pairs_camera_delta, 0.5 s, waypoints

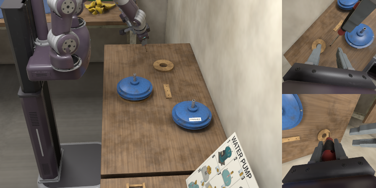R 9 -282 1712, 12 31 94, -41 -85 33, 33. L -11 -353 1794, 54 82 19, -76 57 -30, 48. Base. Camera 1080, 2 -79 -61

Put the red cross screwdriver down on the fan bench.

R: position x=+36 y=-48 z=-9 rotation rx=+25.6 ry=+5.8 rz=+2.1 grip=-9 | L: position x=+42 y=-39 z=-60 rotation rx=+9.7 ry=+30.8 rz=+15.5 | base forward=+0 left=+0 turn_left=+0.0
